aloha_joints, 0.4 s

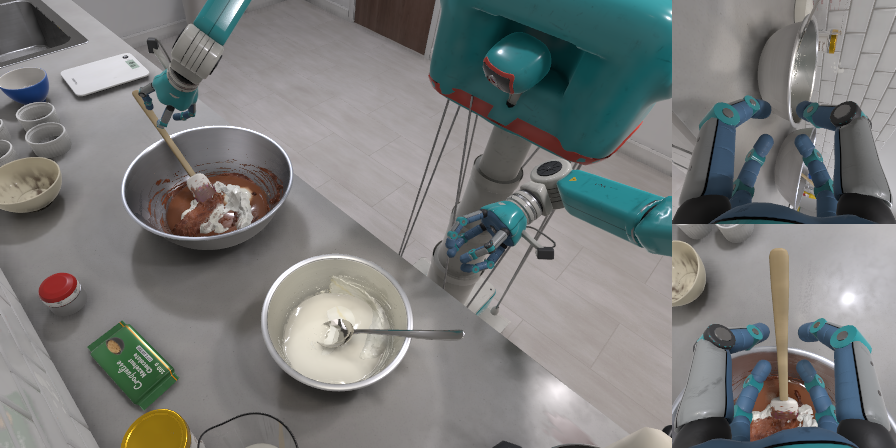R joints 94 52 -122 63 83 -65 -104, 609 -511 1085, 19 -60 -78, -71 47 -53, 40, tips 0 -27 123, 26 0 123, 0 26 123, -27 0 123. L joints 73 41 -114 133 -15 -93 -15, 412 129 1031, 90 -21 -38, 42 63 65, 35, tips 0 24 123, 25 0 123, 0 -24 123, -24 0 123. Torso joints 590. Camera 901 286 1614, -48 -45 -75, -72 69 4
[1.268, 0.713, -1.995, 2.317, -0.266, -1.626, -0.268, 0.27, 0.000, 0.024, 0.123, 0.025, 0.000, 0.123, 0.000, -0.024, 0.123, -0.024, 0.000, 0.123, 1.649, 0.907, -2.137, 1.094, 1.443, -1.137, -1.820, 0.31, 0.000, -0.027, 0.123, 0.026, 0.000, 0.123, 0.000, 0.026, 0.123, -0.027, 0.000, 0.123, 0.590]

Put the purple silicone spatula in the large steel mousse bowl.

[1.269, 0.713, -1.995, 2.315, -0.265, -1.624, -0.268, 0.27, 0.000, 0.024, 0.122, 0.025, 0.000, 0.123, 0.000, -0.024, 0.123, -0.024, 0.000, 0.123, 1.787, 1.110, -2.096, 1.311, 1.480, -1.209, -1.865, 0.32, 0.000, -0.026, 0.123, 0.026, 0.000, 0.122, 0.000, 0.027, 0.122, -0.027, 0.000, 0.122, 0.590]
